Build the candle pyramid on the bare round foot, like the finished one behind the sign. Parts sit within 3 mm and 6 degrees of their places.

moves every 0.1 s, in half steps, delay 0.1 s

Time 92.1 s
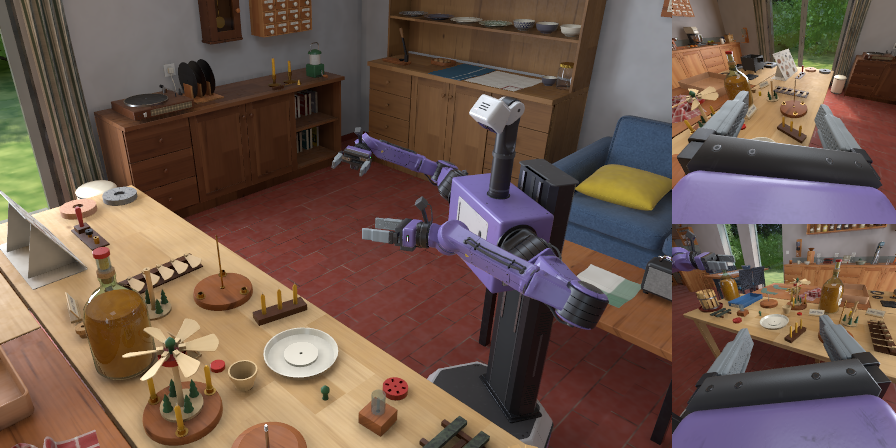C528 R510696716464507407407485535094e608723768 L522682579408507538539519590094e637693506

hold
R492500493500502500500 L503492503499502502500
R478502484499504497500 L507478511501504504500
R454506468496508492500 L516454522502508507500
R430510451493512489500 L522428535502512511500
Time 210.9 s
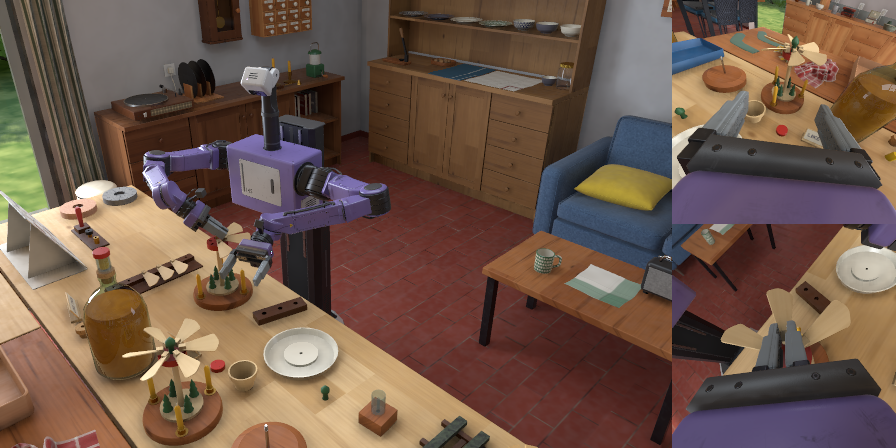C528 R411724646577563497494501400021e338694726 L432721578466528410406500535094e531694648

hold
R500500500
hold
hold
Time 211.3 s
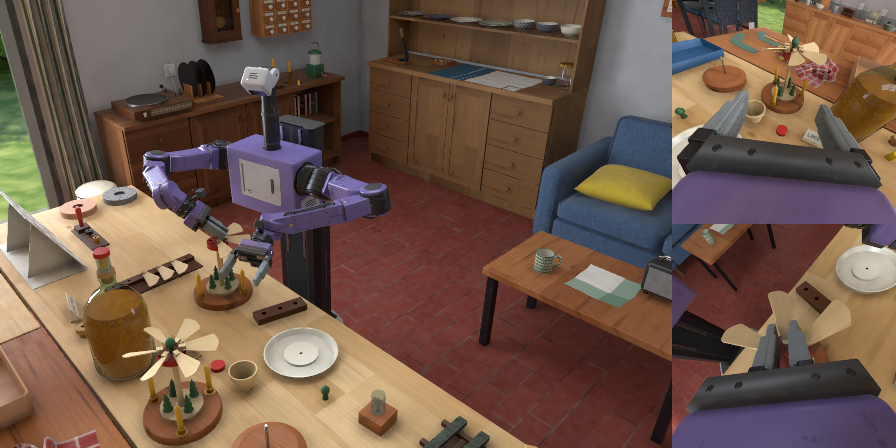C528 R411724646577563497494501400017e338694726 L432721578466528410406500535094e531694648

R500484500
R497464501
R481438506500504500500
R459430514500510500500
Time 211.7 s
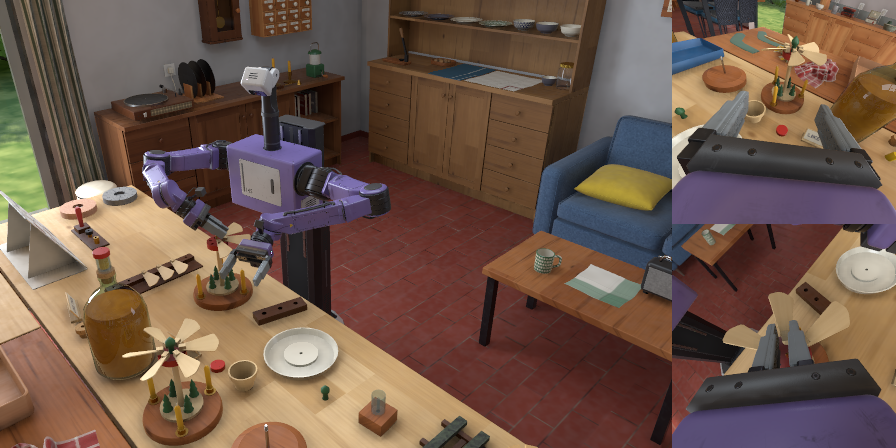C528 R411721646577563497494501400017e338692727 L431721578466528410406500535094e531694648

R427456524500520500500
R399496531501526503512
R380534535501530503500
R378552537501530503500
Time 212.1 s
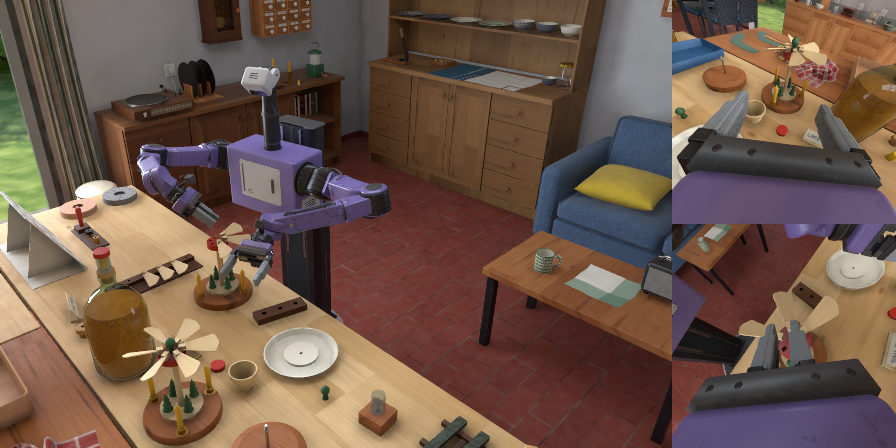C528 R398715650576564488483501402029e329691738 L432721578466527410406500535094e531694648

R380562537501530503500e443524595
R382564536501530503500e452520598
R382566536501530503500
R382570536501530503500
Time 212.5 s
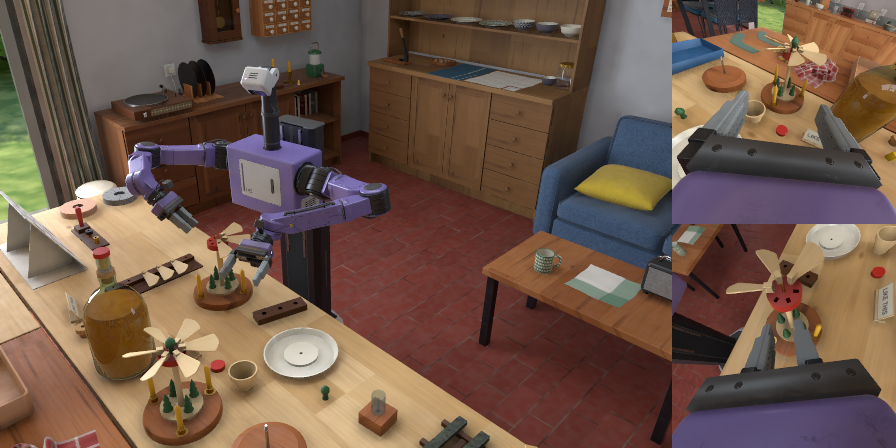C528 R378725657572565474465501406029e320695755 L432721578466527410406500535094e531694648

R383572534501530503500
R385574535501530503500
R387576534501528503500
R389580534499528502500
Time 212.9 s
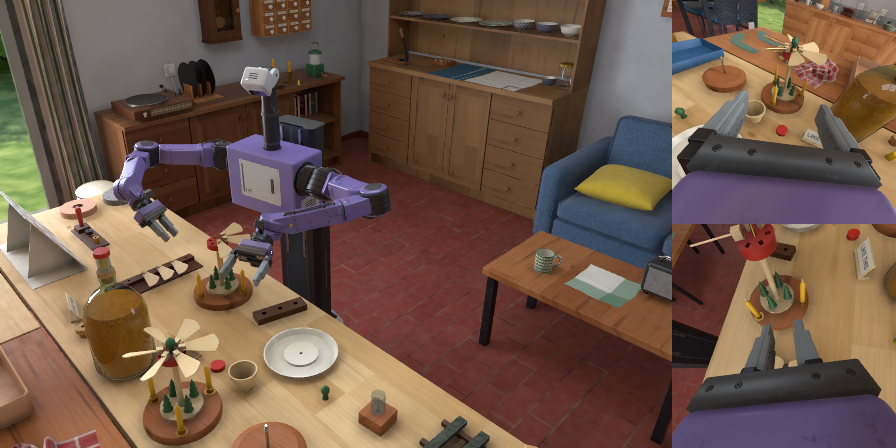C528 R358737663565565462449501414029e316700769 L431721578466528410406500535094e531695648

R390582532499528502500
R392584533501528503500
R399582531501526503500
R408576528501522503500
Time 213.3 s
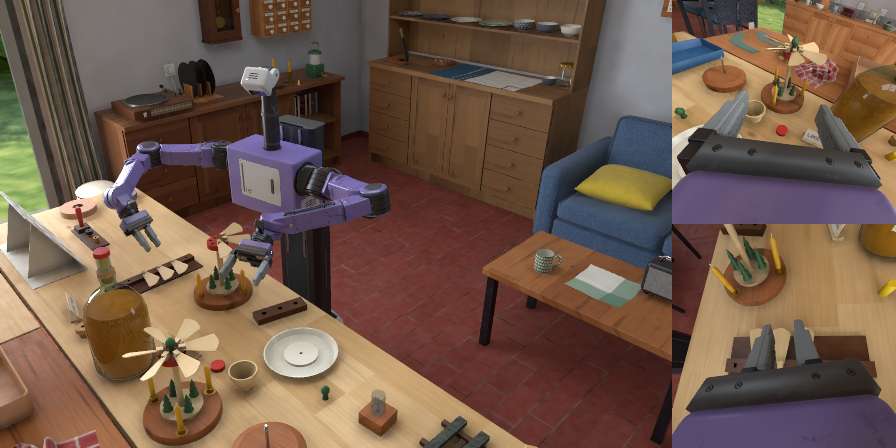C528 R339751668558566452436501424029e315705779 L431721578466528410406500535094e531695648

R429562522501518503500
R450544517499512502500
R471524509499508502500
hold
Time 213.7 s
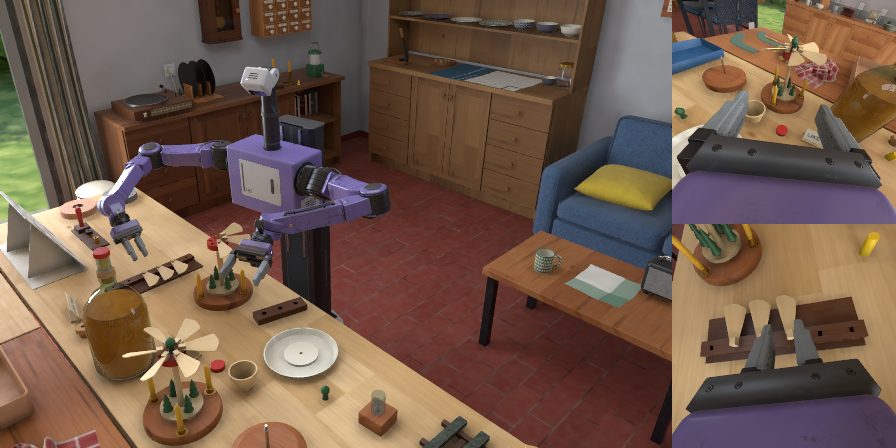C528 R327761672552567447428500430029e316708782 L431721578466528410406500535094e531694648

hold
hold
R506510494
R512520489499500502500
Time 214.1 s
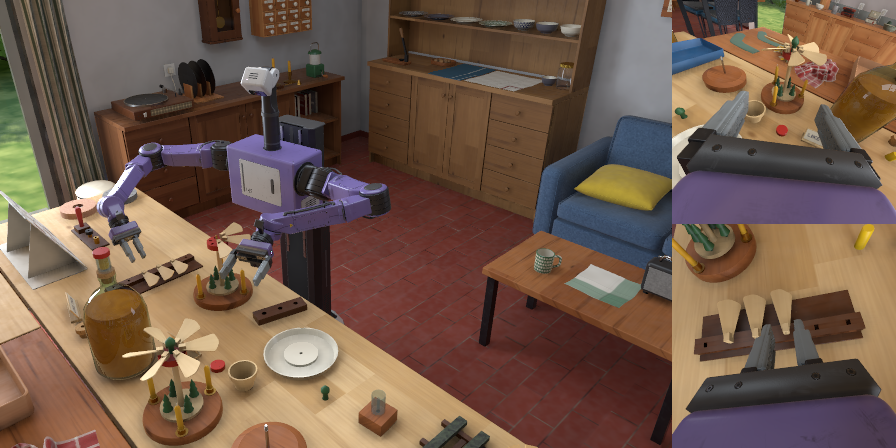C528 R327762672551567446428500431029e316708782 L432721578466528410406500535094e531694648

R518536483
R522542480497500503500
R522540480
R516530484
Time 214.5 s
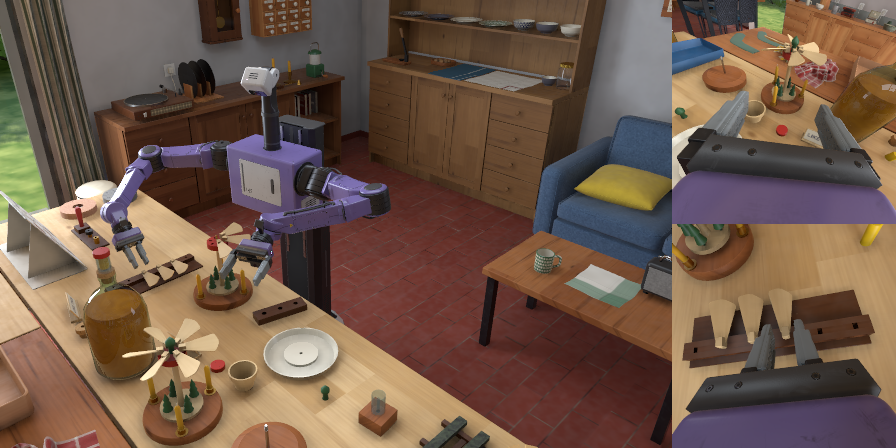C528 R330768669550567445428498431029e316710779 L431721578466528410406500535094e531694648

R511518491
hold
hold
hold
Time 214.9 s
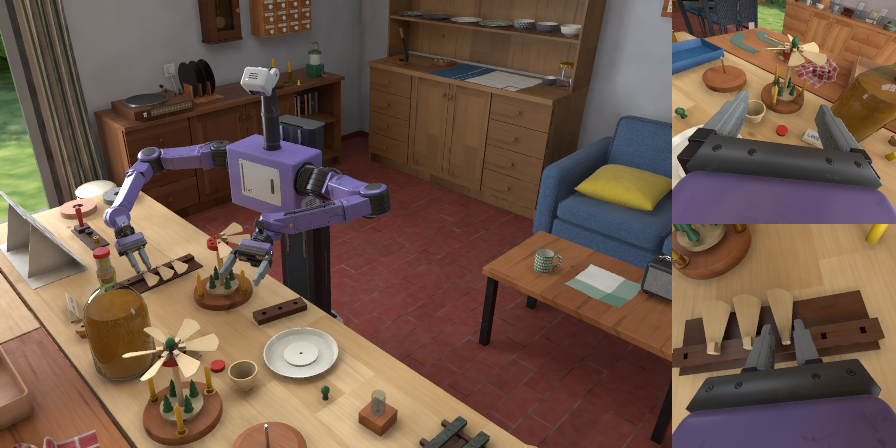C528 R331771668550567445428498431029e316711778 L431721578466528410406500535094e531694648

R500500500500500500478
hold
hold
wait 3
R500484500500500500504
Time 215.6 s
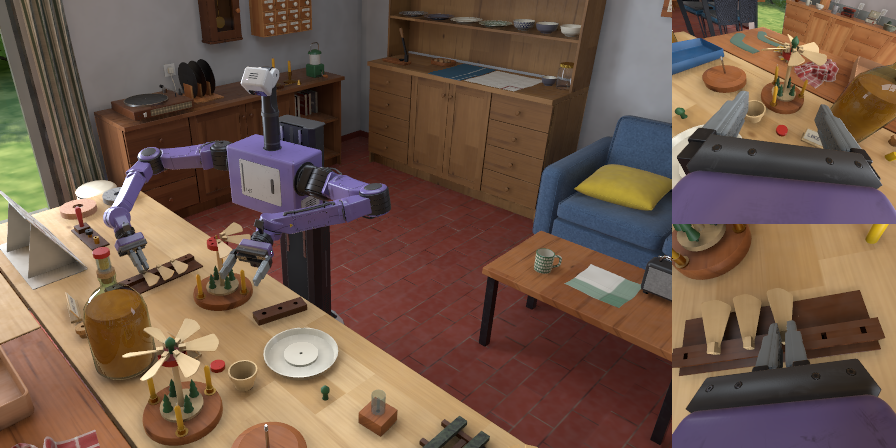C528 R331771668550567445428498431011e316711778 L432721578466528410406500535094e531694648

R500464500
R508432496500506500500
R520408492500514500500
R532388486500522500500
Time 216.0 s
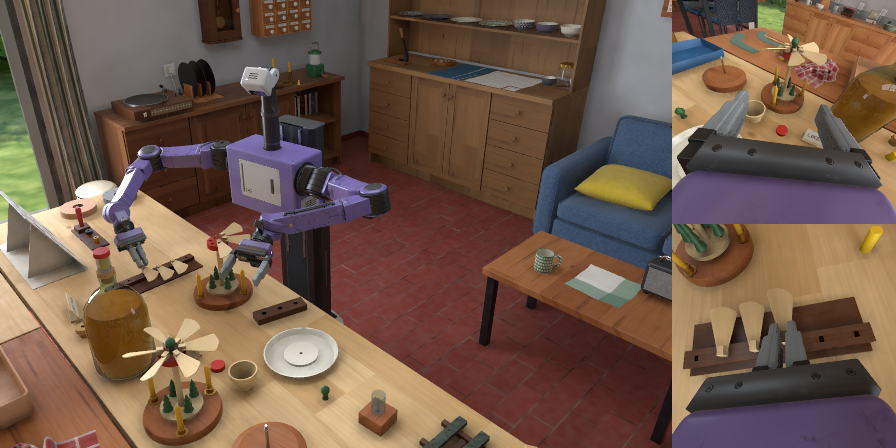C528 R332762667548567444425498433011e315708780 L431721578466528410406500535094e531694648

R542378482500526500500
R546374482499530497500
R549374481499532497500
R551376479499536497500
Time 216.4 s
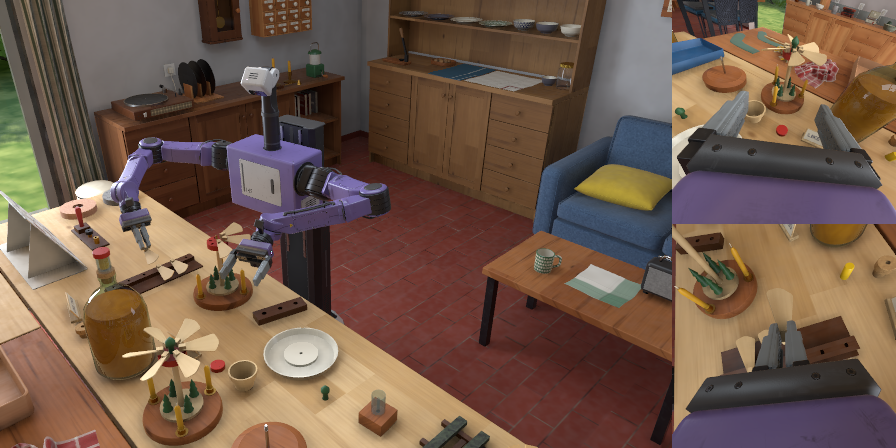C528 R339741664539567436415498447011e316700783 L432721578466527410406500535094e531694648

R556378477499538497500
R568386472499540497500
R578396469499544497500
R587412468499546497500
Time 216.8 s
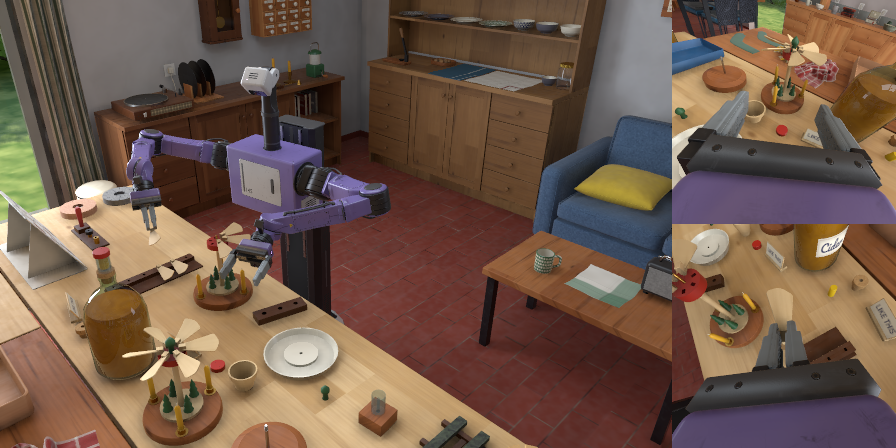C528 R350721660523566429405499468011e317690780 L431721578466527410406500535094e531694648

R592426466499548497500e524426436
R598444466499548497500e533424420
R601456464496548499500e544424407
R607472464496548499500e560418398
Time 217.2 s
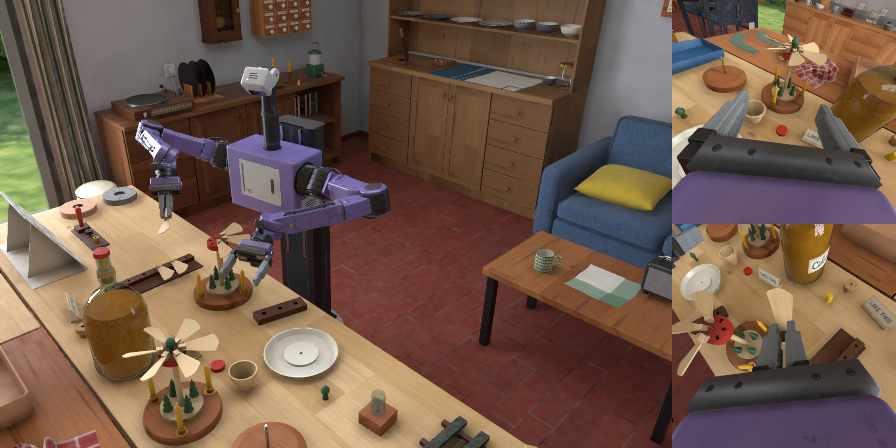C528 R366710654503566425400499495011e322677768 L431721578466527410406500535094e531694648

R610482463496548499500
R612492462499548497500
R614498463499548497500
R618504464499548497500
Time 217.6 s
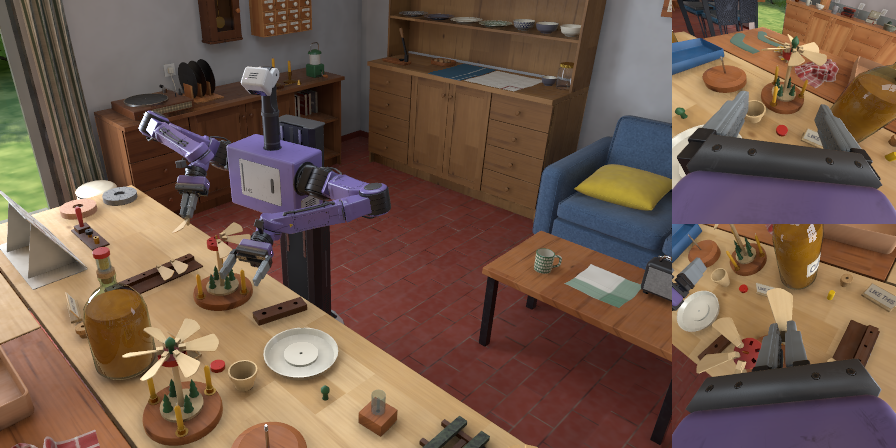C528 R385708647483565426403500523011e337663748 L432721578466528410406500535094e531694648

R620508465499548497500
R615514467498544499500
R605520470498538499500
R581522479498528499500
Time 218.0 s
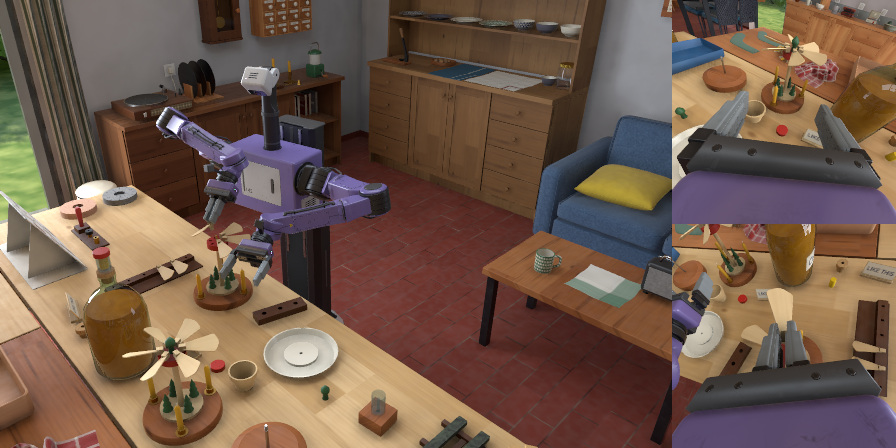C528 R404710641464565433412501548011e361657731 L432721578466528410406500535094e531694648

R556522485498518499500
R530514493
R511508498
hold
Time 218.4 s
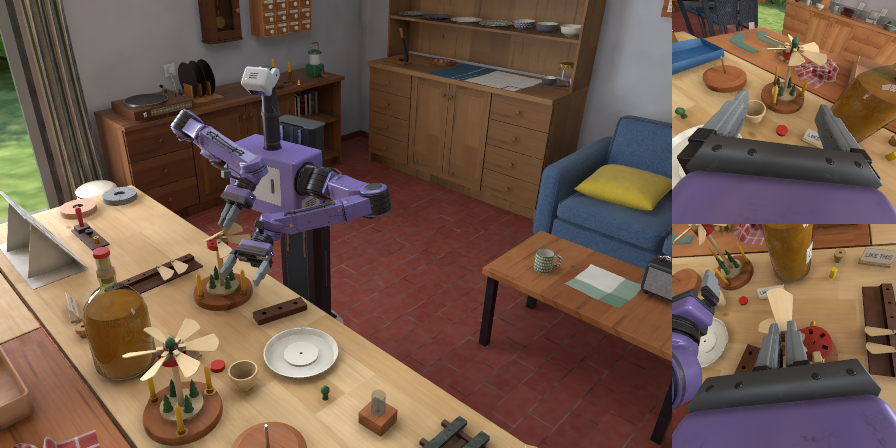C528 R411713639459564436416501555011e371658726 L432721578466528410406500535094e531694648

hold
hold
R485502501
R467508504
R444516504
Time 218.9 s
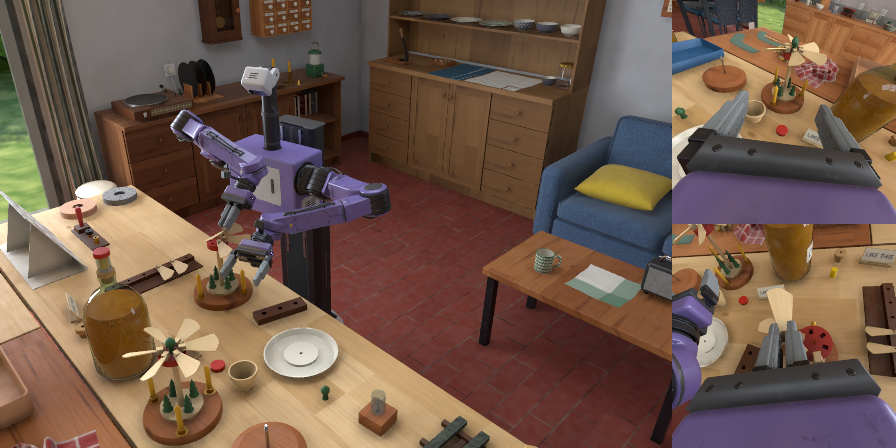C528 R410713639459564435416501555011e369658726 L432721578466527410406500535094e531694648

R432524507
R439528505
R458528505
R478522503
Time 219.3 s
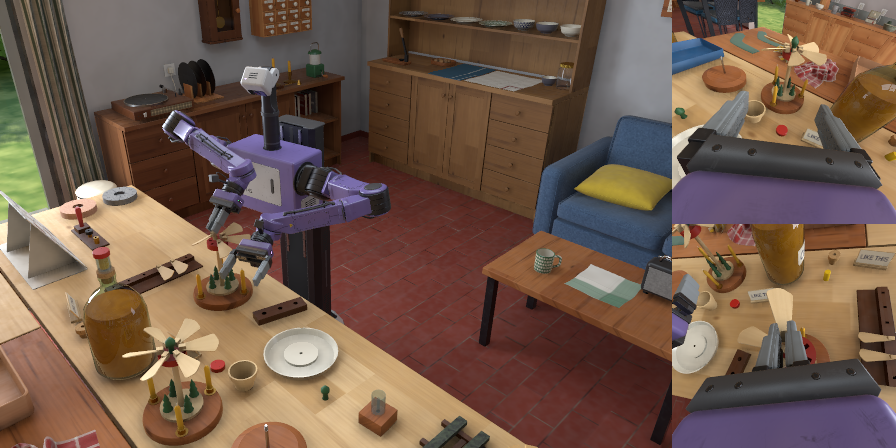C528 R400718640459564435416501555011e361660728 L431721578466528410406500535094e531694648

hold
hold
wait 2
R502504501
R502508501
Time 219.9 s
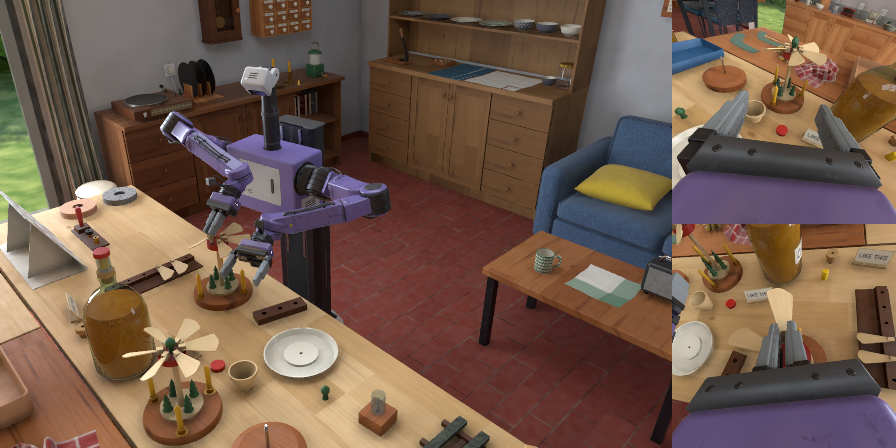C528 R399719640459564435416501555011e360660728 L432721578466528410406500535094e531694648

R502514501
R500514500
R499514502501502498500
R499510502
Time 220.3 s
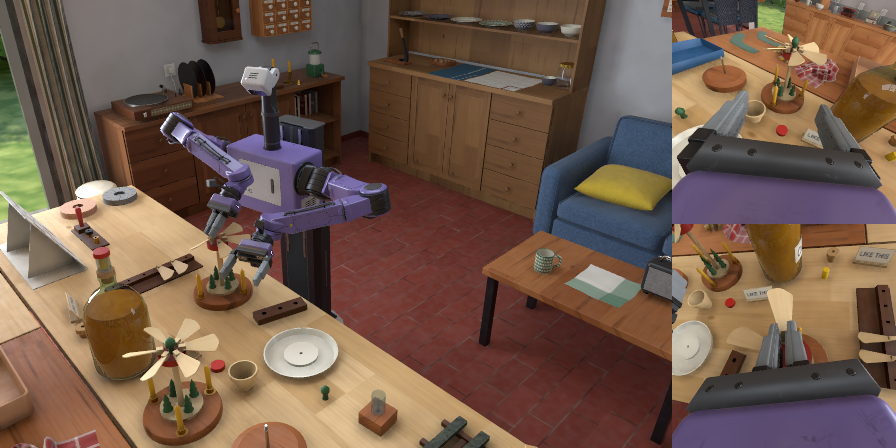C528 R399721640459564436416501555011e360661728 L432721578466528410406500535094e531694648

hold
R500502500
hold
hold
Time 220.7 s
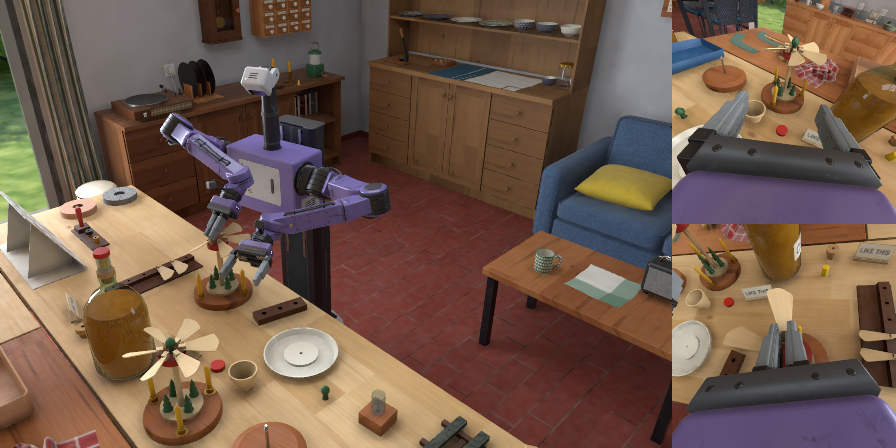C528 R399722640459565436417502555011e360661727 L432721578466528410406500535094e531694648

R500504500500496500500
R503508499500490500500
R505508497500480500500
R508504496500472500500
R508502496500462500500
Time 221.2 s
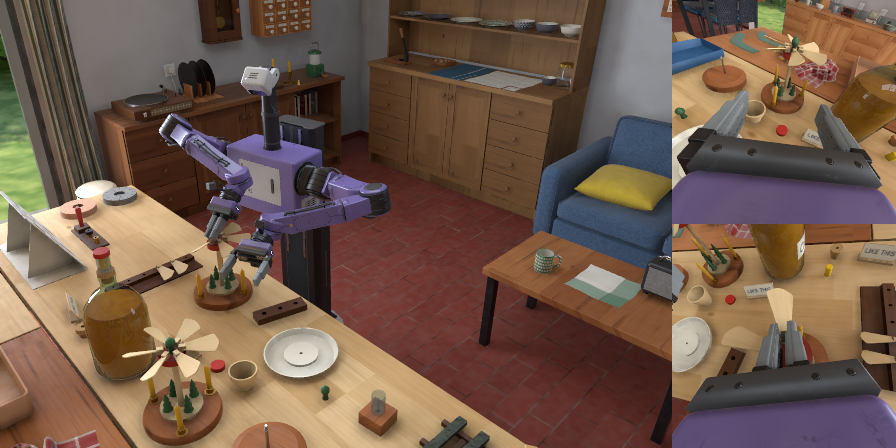C528 R399723640463565433413502549011e357663728 L432721578466528410406500535094e531694648

R510500497500456500500
R511500498498454499500
R514498496498454499500
R513500498498452499500
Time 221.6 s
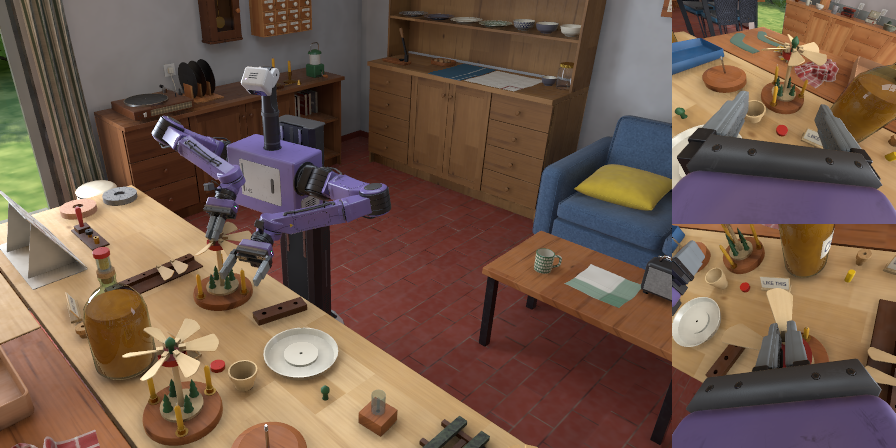C528 R401724639481565426404502526011e348666732 L432721578466528410406500535094e531694648

R513500498500452500500
R513500500500452500500
R513500500500454500500
R514498503500452500500
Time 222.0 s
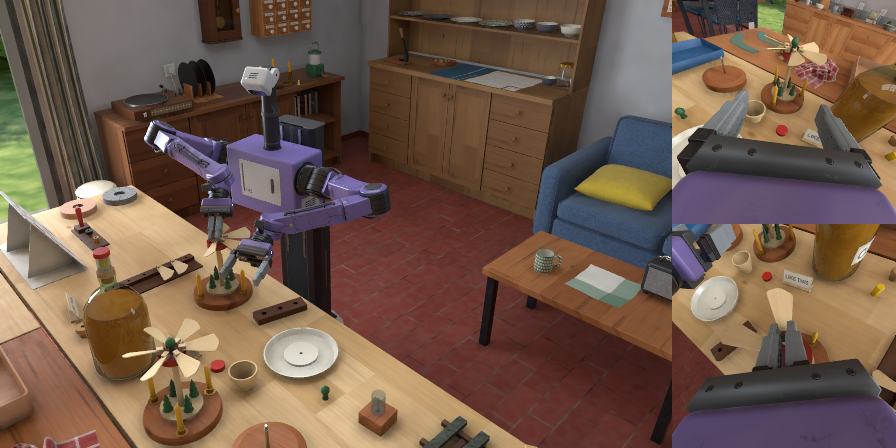C528 R403724639502565424400501498011e340672736 L432721578466528410406500535094e531694648

R514498503500452500500
R513498504500452500500
R511500504499454497500
R511500506501454498500
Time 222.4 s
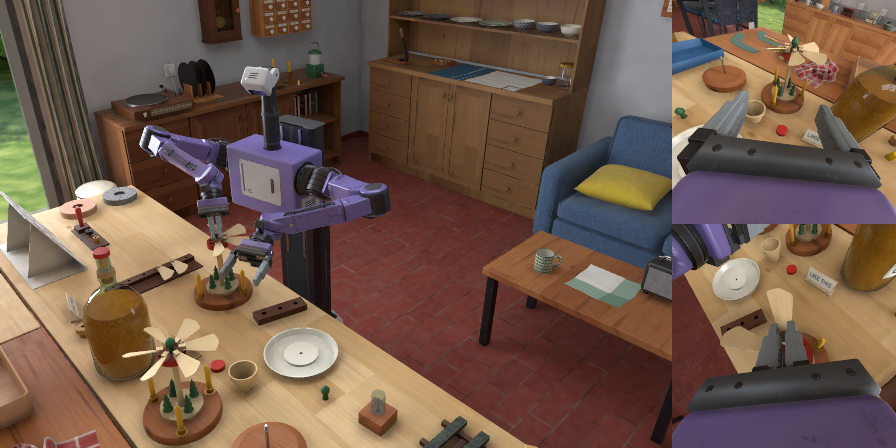C528 R406724639523565428404501471011e334677739 L432721578466528410406500535094e531694648

R511500506500454500500
R511500506500456500500
R511500506498462499500
R507500504498470499500
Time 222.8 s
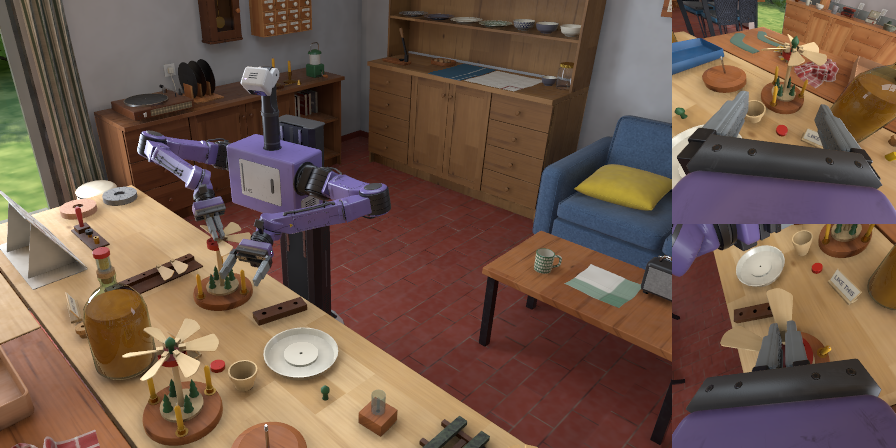C528 R408724640541565436415502447011e331683740 L432721578466528410406500535094e531694648

R505500504498478499500
hold
R502500501500494500510
R500500500500498500505
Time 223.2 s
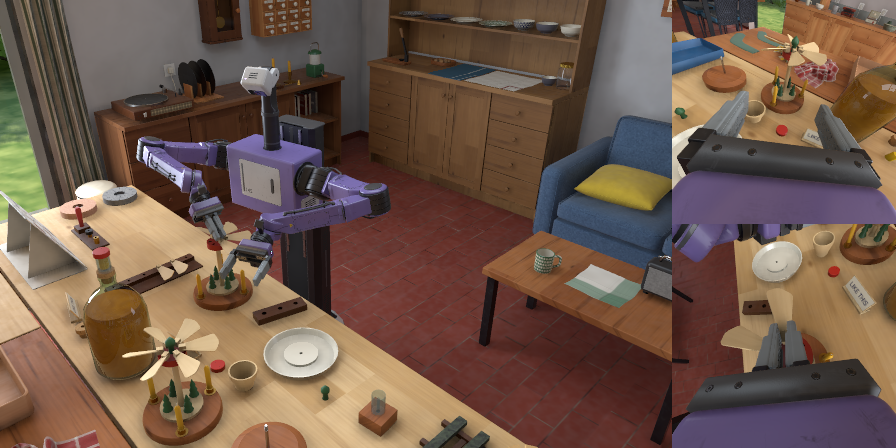C528 R408724641549564441422502437011e330686739 L431721578466528410406500535094e531694648

R500500500
hold
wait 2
R500484500
R496464499
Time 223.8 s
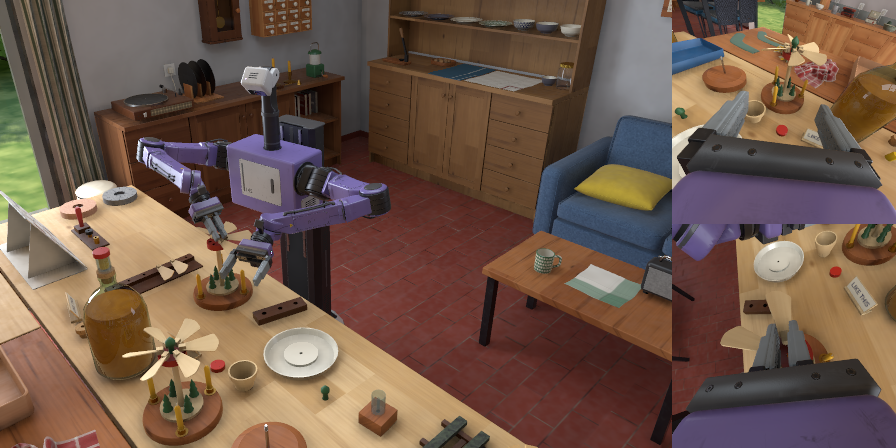C528 R408724641549564442423502437016e330686739 L432721578466528410406500535094e531694648

R477442486
R453434476
R419456477502498501500
R393492491501498503513
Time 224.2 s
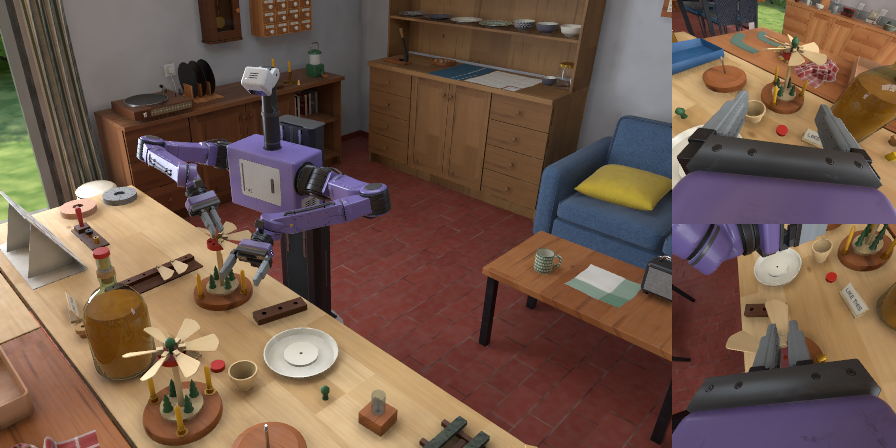C528 R404715638549564441423502437016e329685740 L432721578466527410406500535094e531694648

R381528515501496503500
R378550535
R384560549
R388566557501498503500
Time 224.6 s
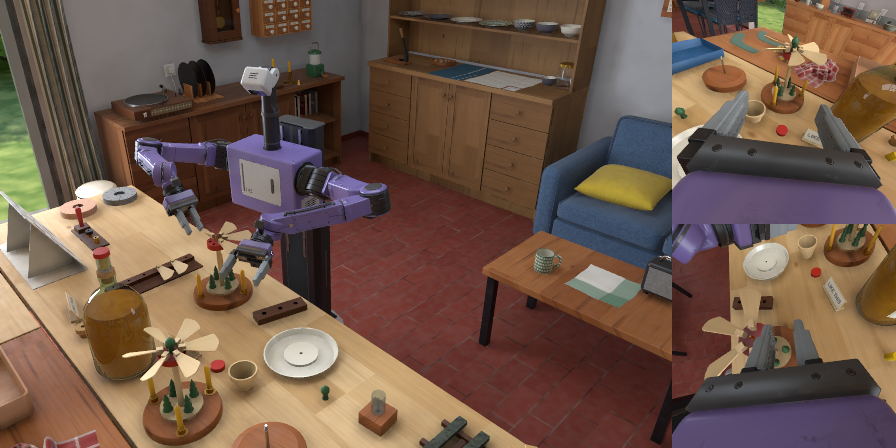C528 R384719641550565443424501435029e322692751 L431721578466528410406500535094e531694648

R393570561501496503500
R398572565
R402574566502496501500
R404576571
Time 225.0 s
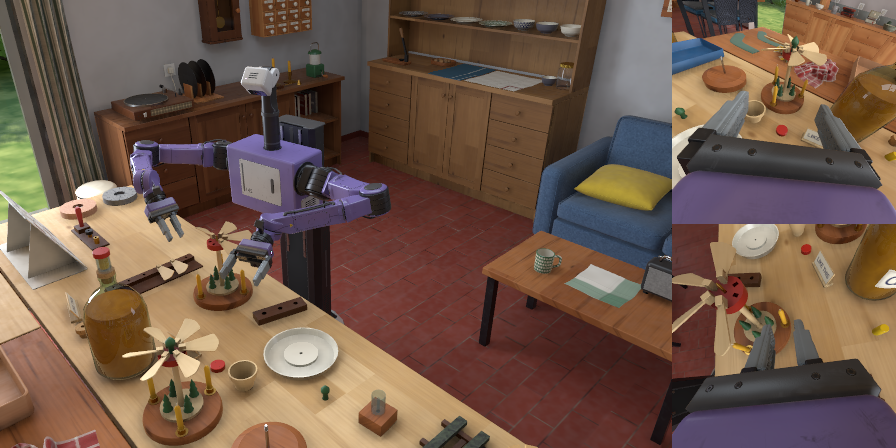C528 R366731651550566444425500434029e317699765 L432721578466528410406500535094e531694648

R409578575503496503500
R414582579
R422584581
R426584582502498501500
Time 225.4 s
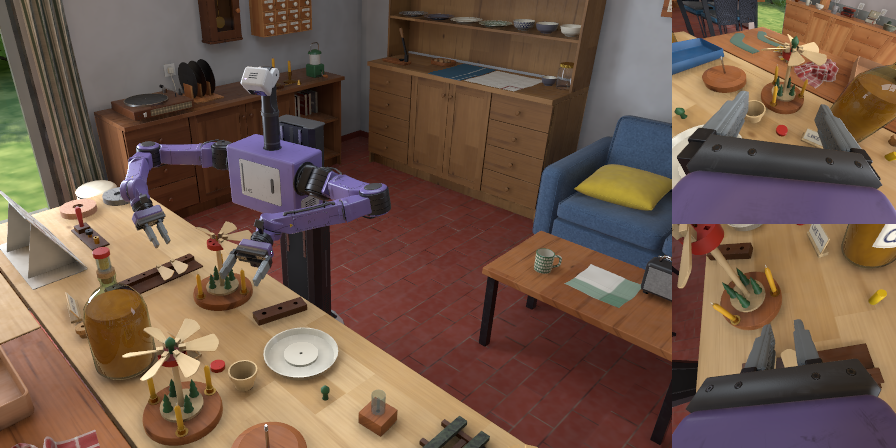C528 R350744664550567445426500433029e315705780 L432721578466528410406500535094e531694648

R434580581502496501500
R442574578
R456560561501498503500
R470544545
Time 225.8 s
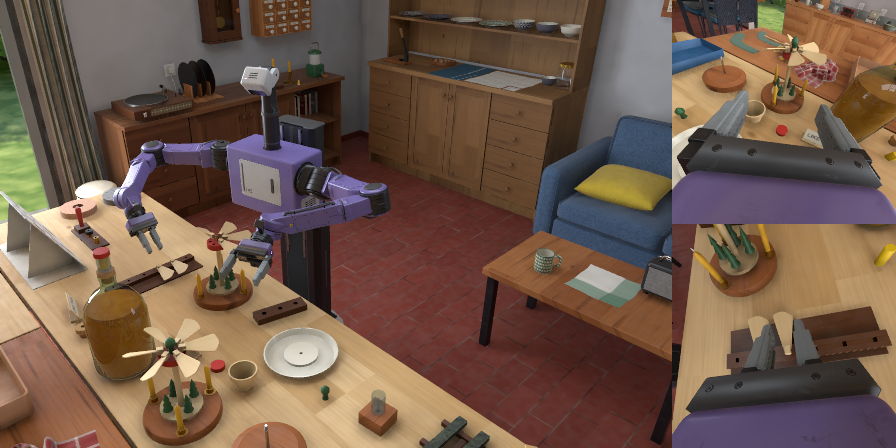C528 R340757678551567446427501431029e317708791 L431721578466528410406500535094e531694648

R483524524
hold
hold
hold
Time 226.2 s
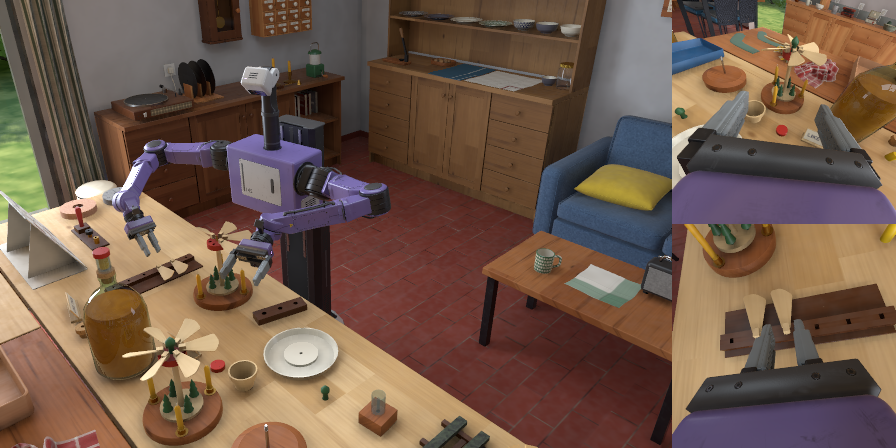C528 R337762682550568447427500431029e317709794 L432721578466528410406500535094e531694648

hold
R506508496
R512520489499500502500
R518534483
R522542478497498503500
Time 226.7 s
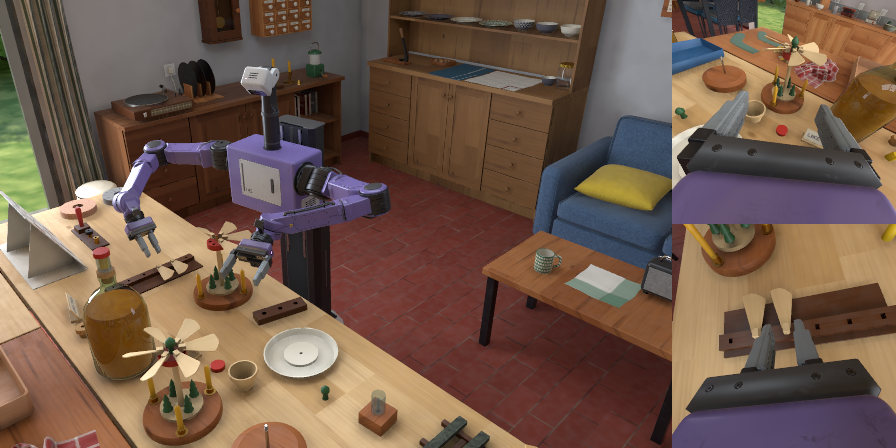C528 R338764681550568446427499431029e317710792 L432721578466527410406500535094e531694648

R520540479
R516530484
R510516491
hold
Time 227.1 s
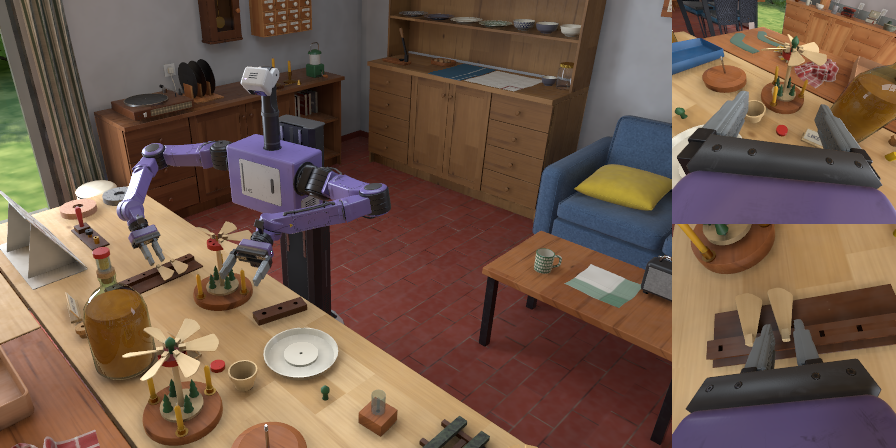C528 R341770678550568446428498431029e316711789 L431721578466528410406500535094e531694648

hold
hold
R500500500500500500478
hold
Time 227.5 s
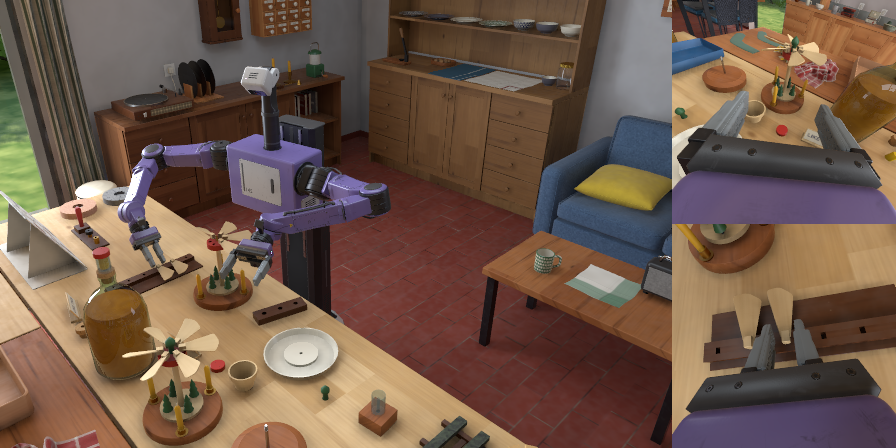C528 R341770678550568446428498431028e316711788 L431721578466528410406500535094e531694648

hold
hold
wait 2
R500484500500500500504
R503464499500502500500
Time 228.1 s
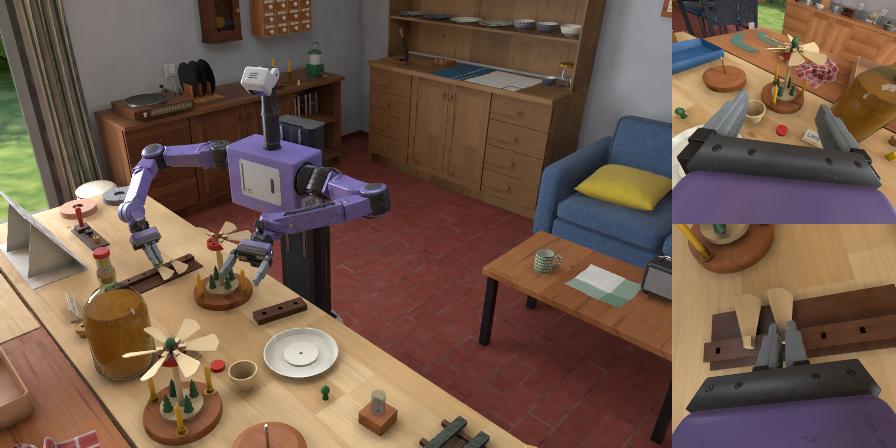C528 R341770678550568446428498431011e316711788 L431721578466528410406500535094e531694648

R508432494500506500500
R518406489500512500500
R529384484500518500500
R536374481500524500500
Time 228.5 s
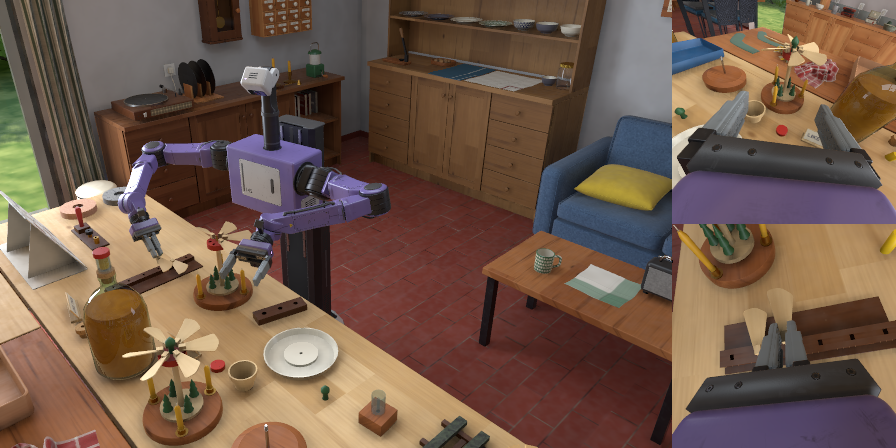C528 R343756676546568443424498435011e317707790 L431721578466527410406500535094e531694648

R542370476499528497500
R546370476499528497500
R551372473499530497500
R556376471499532497500
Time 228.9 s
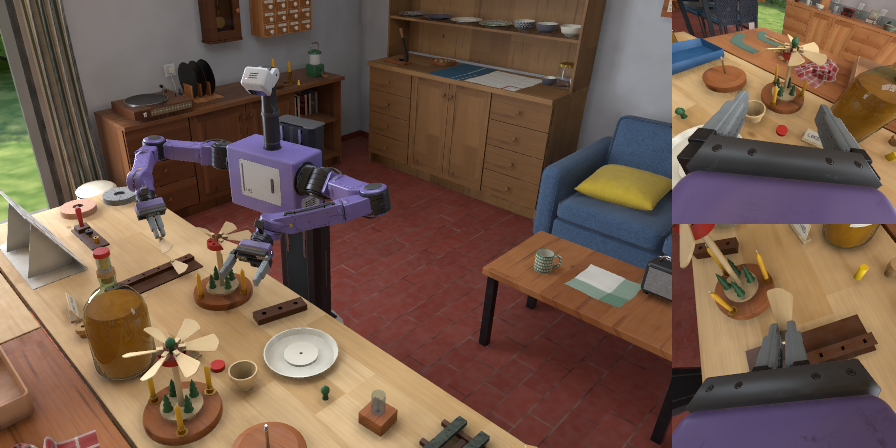C528 R351734672537568436414498448011e317700790 L431721578466527410406500535094e531694648

R565386465499536497500
R577396461499540497500
R589410454498544499500e509436418
R599424451498546499500e519428401
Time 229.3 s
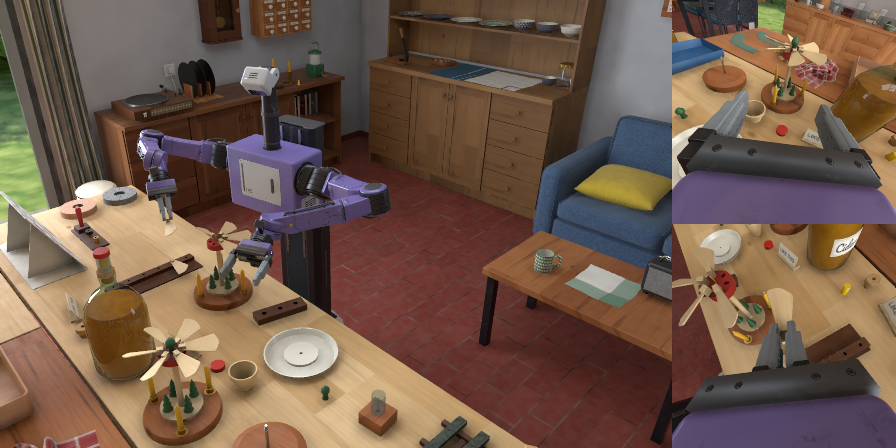C528 R363716665522567429405499469011e317690780 L431721578466527410406500535094e531694648

R607444447499548497500
R613460446497548497500
R618480445497548497500
R620492444497548497500
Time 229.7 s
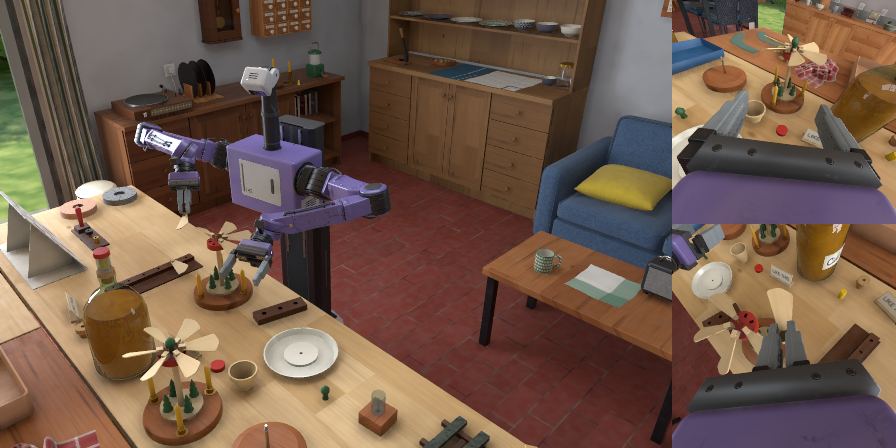C528 R382708656502567426400499496011e324677759 L431721578466528410406500535094e531694648

R620500444499546497500
R618506445499546497500
R612514449499542497500
R604520455498536499500
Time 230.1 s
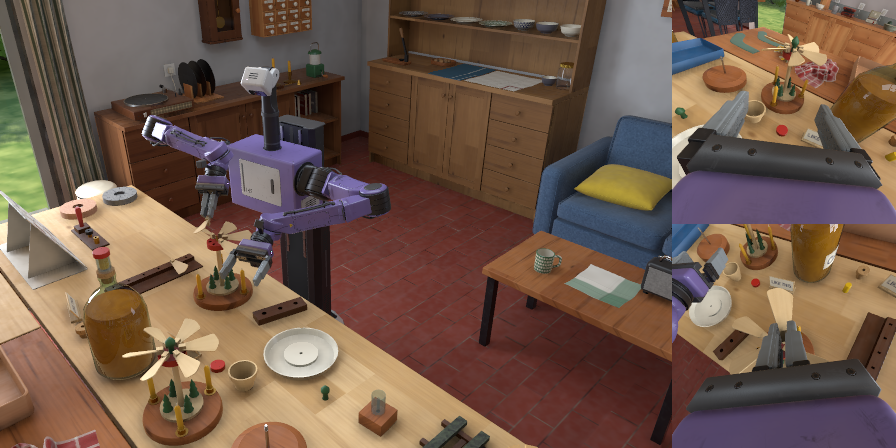C528 R401709646483566427403500523011e344665737 L432721578466528410406500535094e531694648

R581524466498526499500
R554522478498516499500
R527516488
hold
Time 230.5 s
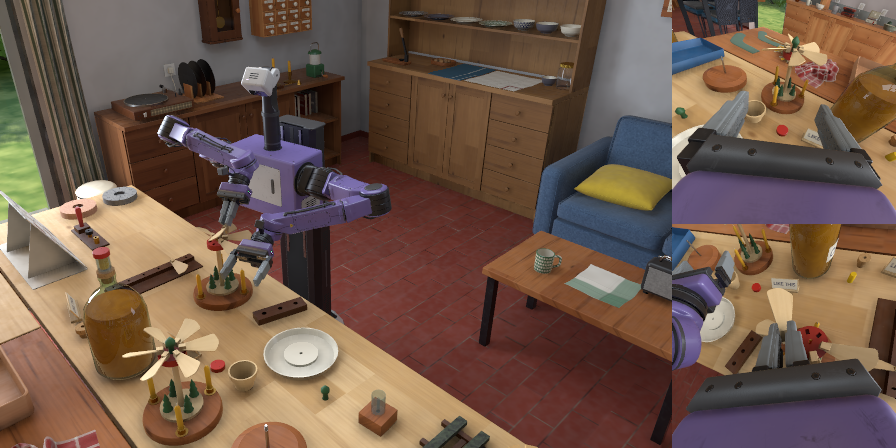C528 R413712641474566429406501535011e358663727 L432721578466528410406500535094e531694648

hold
hold
hold
R487504500
R470508496500498500500
